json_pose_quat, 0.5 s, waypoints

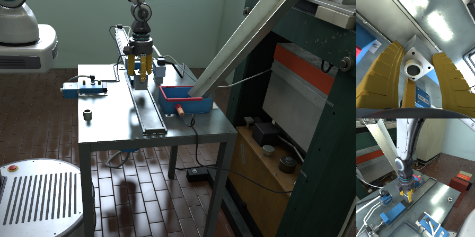R 476 14 75, 4 0 -100, -88 48 -3, 55. Camera 267 -1125 564, 27 82 -50, 96 -26 10
{"arm": {"position": [0.476, 0.014, 0.075], "rotation": [0.017, -0.512, 0.859, -0.010], "gripper": 0.055}}

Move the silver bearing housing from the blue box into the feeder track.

{"arm": {"position": [0.476, 0.014, 0.066], "rotation": [0.016, -0.510, 0.860, -0.011], "gripper": 0.042}}
